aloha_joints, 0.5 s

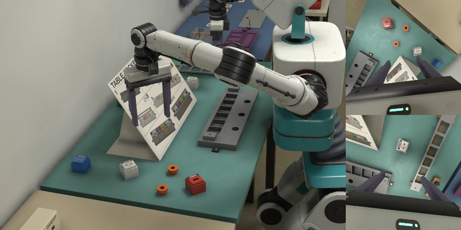R joints 144 71 -125 120 -68 97 -135, 350 -329 122, 0 0 -100, 0 -100 0, 128. L joints 135 36 -125 82 -55 91 -21, 501 252 187, 1 0 -100, 83 56 1, 93. Torso joints 275. Base. Camera 171 1582 965, 17 -85 -49, -99 -16 -7
[2.362, 0.627, -2.183, 1.424, -0.960, 1.581, -0.374, 0.72, 2.515, 1.238, -2.180, 2.098, -1.181, 1.686, -2.349, 1.00, 0.275, 0.000, 0.000, 0.000]

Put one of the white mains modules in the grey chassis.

[2.204, 0.646, -2.168, 1.297, -1.059, 1.524, 0.405, 0.60, 2.513, 1.233, -2.180, 2.096, -1.181, 1.687, -2.348, 1.00, 0.275, 0.000, 0.000, 0.000]
